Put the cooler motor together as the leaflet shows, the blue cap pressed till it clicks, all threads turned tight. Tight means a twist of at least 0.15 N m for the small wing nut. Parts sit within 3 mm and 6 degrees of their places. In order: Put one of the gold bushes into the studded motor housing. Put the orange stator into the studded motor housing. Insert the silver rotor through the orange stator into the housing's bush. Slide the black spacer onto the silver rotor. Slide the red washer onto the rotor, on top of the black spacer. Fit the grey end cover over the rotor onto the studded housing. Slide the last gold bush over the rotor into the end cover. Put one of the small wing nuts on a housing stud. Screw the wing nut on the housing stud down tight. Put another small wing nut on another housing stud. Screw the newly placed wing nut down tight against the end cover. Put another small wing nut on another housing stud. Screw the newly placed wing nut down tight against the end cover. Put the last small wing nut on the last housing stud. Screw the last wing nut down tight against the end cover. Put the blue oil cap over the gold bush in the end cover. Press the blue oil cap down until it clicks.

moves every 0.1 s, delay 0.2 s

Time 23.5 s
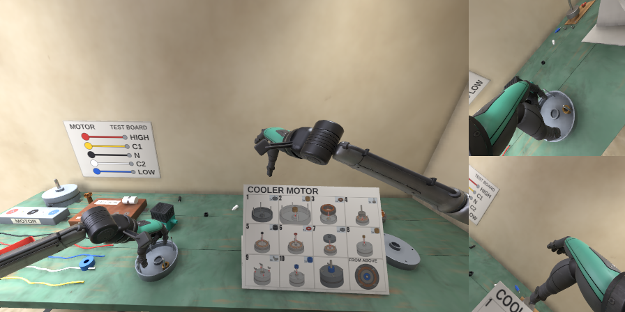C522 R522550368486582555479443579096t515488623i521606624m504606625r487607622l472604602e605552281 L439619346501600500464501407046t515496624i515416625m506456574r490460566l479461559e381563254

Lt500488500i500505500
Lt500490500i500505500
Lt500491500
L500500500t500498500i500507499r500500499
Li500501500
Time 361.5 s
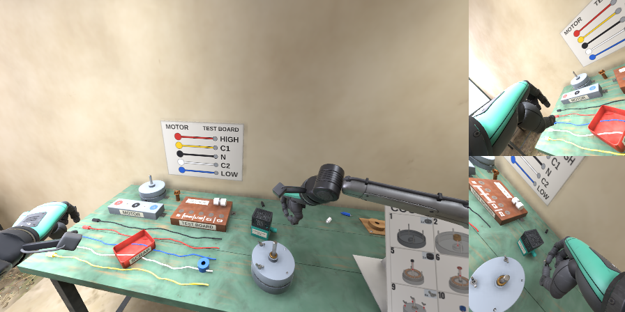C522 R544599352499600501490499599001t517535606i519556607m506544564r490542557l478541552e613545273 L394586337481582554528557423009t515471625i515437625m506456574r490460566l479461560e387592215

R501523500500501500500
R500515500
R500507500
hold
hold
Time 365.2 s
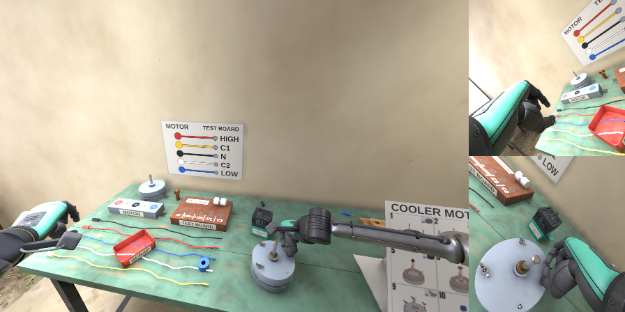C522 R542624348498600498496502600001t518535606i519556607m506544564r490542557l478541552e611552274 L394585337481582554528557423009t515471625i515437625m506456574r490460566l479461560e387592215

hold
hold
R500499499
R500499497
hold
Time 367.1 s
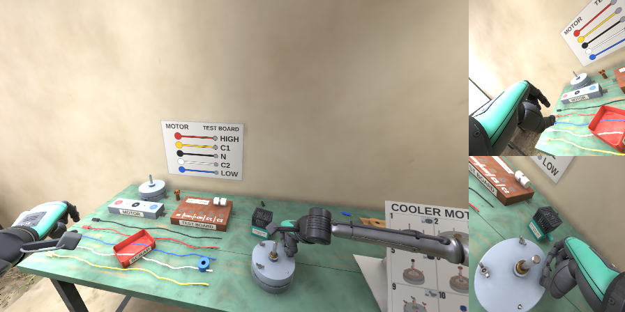C522 R542624348498600498496502600001t518535606i519556607m506544564r490542557l478541552e611552274 L394586337481582554528557423009t515471625i515437625m506456574r490460566l479461560e387592215

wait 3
R500499499
R500499498
hold
hold
Ri500497499
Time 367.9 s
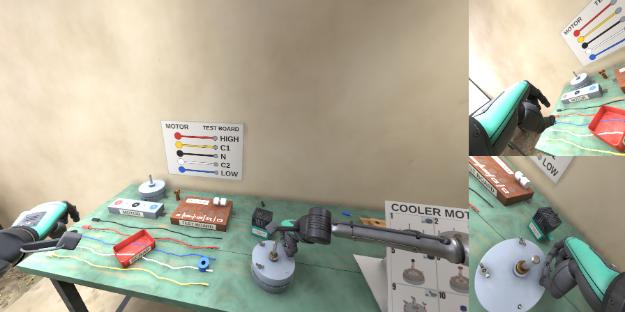C522 R542624347498600498496502600001t518535606i519556608m506544564r490542557l478541552e611552274 L394586337481582554528557423009t515471625i515437625m506456574r490460566l479461560e387592215

Rt500501500i500499500
Rt500499500i500501500
R501500499t500498500
R501500499t500497500i500502499
Rt500497500i500502499
Rt500494500i499507500m500500502r500499501l500500501
Rt500496500m500499505r500498503
Rt500498500m500499507r501497504l501497503
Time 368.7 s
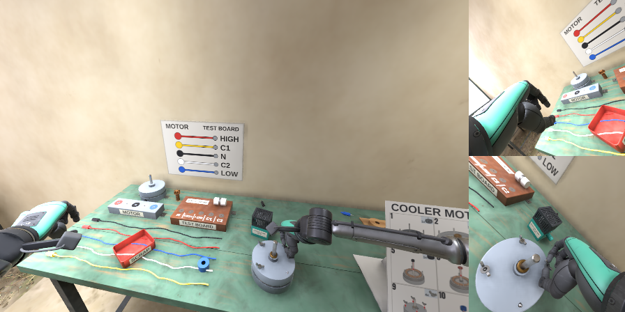C522 R542624347498600497496502600005t518532606i519560607m506544564r490542557l478541552e611552274 L394586337481582554528557423009t515471625i515437625m506456574r490460566l479461560e387592215

Rm500500506r500499506l501498505
Rm500500505
Rr500501503
Rm500500502r500500502l500500502
Rr500500502
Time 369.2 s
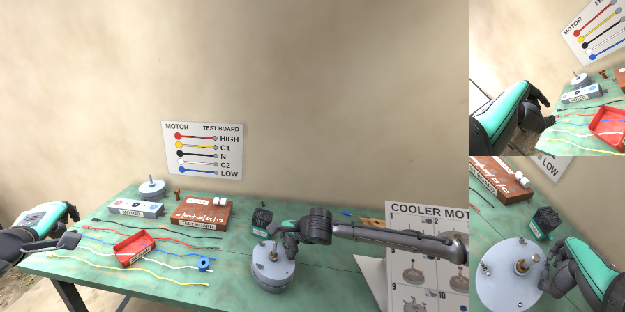C522 R542624347497600497496502600011t518529606i518565608m506543573r490540564l479539558e611552274 L394586337481582554528557423009t515471625i515437625m506456574r490460566l479461560e387592215

hold
R500498500
R500494500
R500487500
R500475499e502489498
R500465499
R500461499
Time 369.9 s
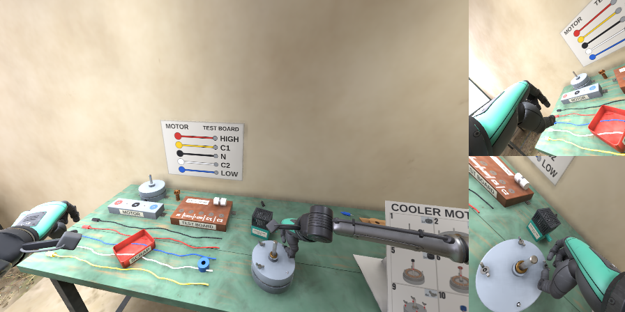C522 R542621347498600498496502600011t518529606i518565608m506544574r490540566l479539559e611551274 L394586337481582554528557423009t515471625i515437625m506456574r490460566l479461560e387592215

R499463499
R500471500
R500481500
R500491500
hold
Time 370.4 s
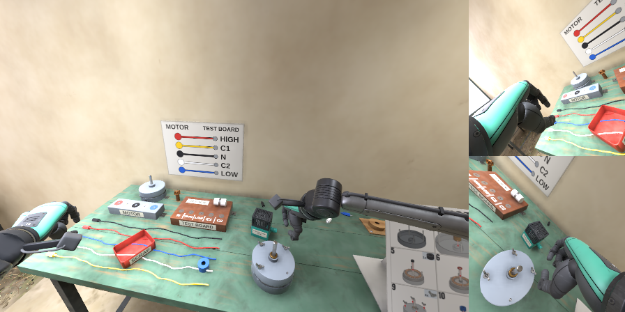C522 R542603347498600498497502600011t518529606i518565608m506544574r490540566l479539559e613546272 L394586337481582554528557423009t515471625i515437625m506456574r490460566l479461560e387592215

hold
hold
Rt513506503i499505503m500499504r500500501
Rt535523500i499534510m498509530r500500517l500499504
Rt545541489i504562500m497551551r497527548l497508529
Rt533553474i507562488m498596530r492579545l487543544
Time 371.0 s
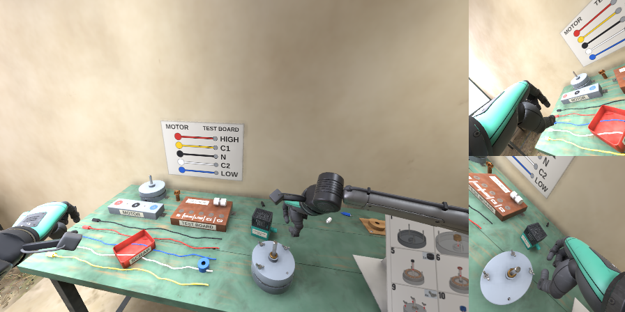C522 R542601347498600498496502600010t521530607i517567609m506543575r490540566l479539559e613545272 L394586337481582554528557423009t515471625i515437625m506456574r490460566l479461560e387592215

Rt506553467i508538483m500594498r493597514l478573526
Rt488537476i506514490r496574483l484570498
Rt491516489i504507494m501517488r500523488l494534489
Rt496503500i503500500m500499500r501503497l500511492
Rt496492510i502490509m500451519r502472515l501495504
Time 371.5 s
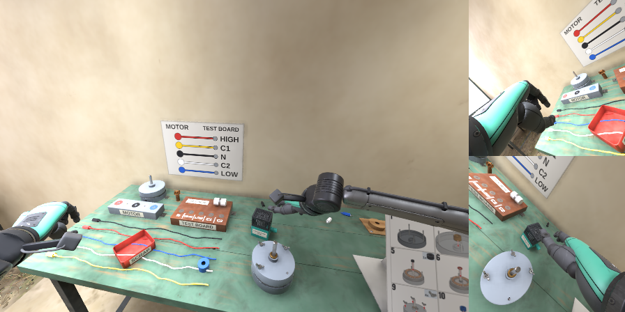C522 R542601347498600498496502600029t563598577i525638602m504646610r482634608l459606599e613545272 L394586337481582554528557423009t515471625i515437625m506456574r490460566l479461560e387592215

Rt489485516i502477518m501403499r505423507l508458512
Rt480480515i501474517m501406457r507405467l517425489
Rt479484509m501446442r505435441l516434459
Rt486490506r502479453l514470455
Rt495497501i500497502m500499488l504497473
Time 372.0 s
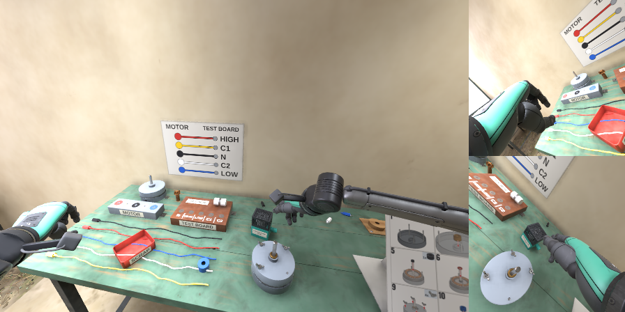C522 R542601347498600498496502600000t547588591i528620617m505552606r488558609l464567603e613545272 L394586337481582554528557423009t515471625i515437625m506456574r490460566l479461560e387592215

Rt499498500m500500494r500501494
R500500499500499500500m500501495r500501496l500501496
R503499498500496500500
R507499496501491499500
R513499493501483499500r500500499
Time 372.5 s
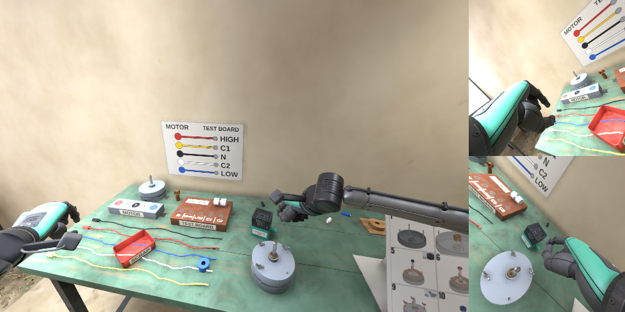C522 R542601347498600498496502600000t533579595i528610621m506540565r490538560l478537555e613545272 L394586337481582554528557423009t515471625i515437625m506456574r490460566l479461560e387592215

R518500490501477500500
R522500488502473500500
R523501488502471499500
R520506489501474499500
R515512492501480500500
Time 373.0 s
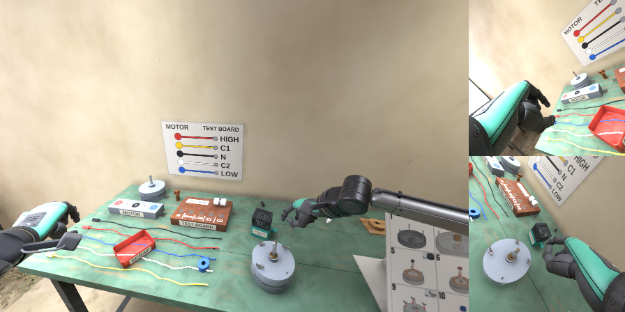C522 R549601343499600499463501593000t533578595i528610622m506540564r490538559l478538555e620546261 L394586337481582554528557423009t515471625i515437625m506456574r490460566l479461560e387592215

R509521495501487500500
R505527498500494500500
R501523500
R500515500
R500508499
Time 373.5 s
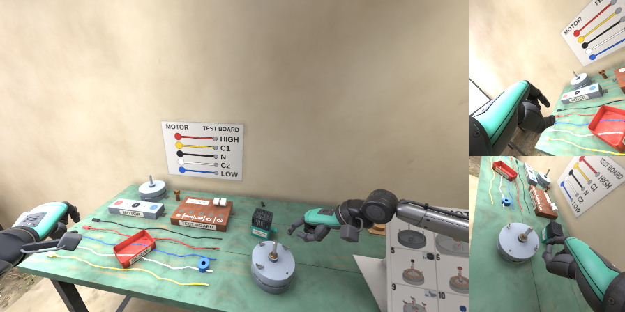C522 R556609339500600500436499577000t533578595i528610622m506540564r490538559l478538555e622548254 L394586337481582554528557423009t515471625i515437625m506456574r490460566l479461560e387592215

hold
hold
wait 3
R500499501
R501499501
hold
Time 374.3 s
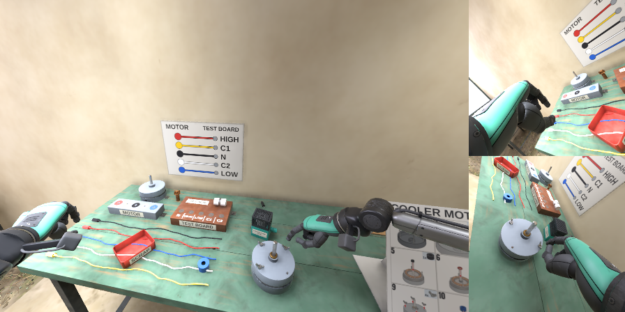C522 R556614339500600500436500577000t533578595i528610622m506540564r490538559l478538555e622548254 L394586337481582554528557423009t515471625i515437625m506456574r490460566l479461560e387592215

hold
hold
R488506500e497499508
R479513501e493501516
R484516501e494503513
